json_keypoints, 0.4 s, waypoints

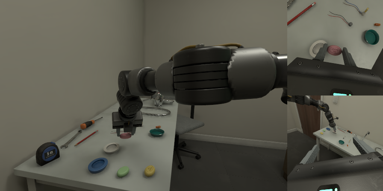R 439 56 290, 33 91 -23, 88 -21 44, 110. L 647 556 72, 55 -19 -81, -33 -94 0, 49. Camera 54 842 370, 83 -52 -21, -53 -85 1
{"right": {"points": [398.8, -54.3, 317.6, 381.9, 69.2, 261.9, 495.7, 41.8, 318.6]}, "left": {"points": [580.4, 579.0, 169.7, 635.3, 523.5, 72.4, 657.8, 588.3, 72.2]}}

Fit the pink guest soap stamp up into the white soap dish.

{"right": {"points": [398.9, -54.2, 317.4, 382.1, 69.3, 261.7, 495.8, 41.9, 318.3]}, "left": {"points": [573.8, 559.8, 169.6, 648.5, 539.9, 72.4, 637.6, 603.0, 72.1]}}
